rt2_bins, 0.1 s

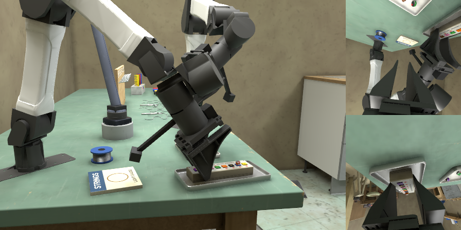R 401 -88 18, 29 48 -83, -86 52 1, 40. L 309 -5 145, -21 -77 -60, 97 -25 -2, 23. Camera 736 -546 258, -66 73 -20, 74 67 0

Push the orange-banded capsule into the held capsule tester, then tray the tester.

0 130 129 128 129 126 128 154 128 128 128 128 128 128 176
